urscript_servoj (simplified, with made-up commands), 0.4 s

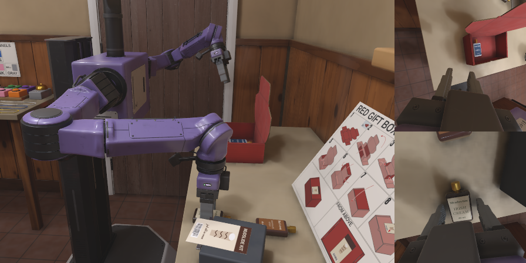R joints 126 95 50 113 -60 -106 58, 404 -453 798, -1 0 -100, -8 -100 0, 68. L joints 85 77 122 122 -41 -102 66, 445 231 1005, 27 -40 -87, -29 -90 32, 34. Torso joints 626. Base. Camera 416 -1096 1245, -6 94 -34, 100 7 2
right: servoj([2.1998, 1.6513, 0.8703, 1.9750, -1.0546, -1.8557, 1.0118])
right: rq_move(71)
left: servoj([1.4840, 1.3371, 2.1262, 2.1288, -0.7088, -1.7756, 1.1480])
left: rq_move(163)
set_torso([0.626])
set_base([0.000, 0.000, 0.0000])

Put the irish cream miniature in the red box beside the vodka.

right: servoj([2.1966, 1.6525, 0.8649, 1.9756, -1.0667, -1.8412, 1.0090])
set_base([0.000, 0.000, 0.0005])
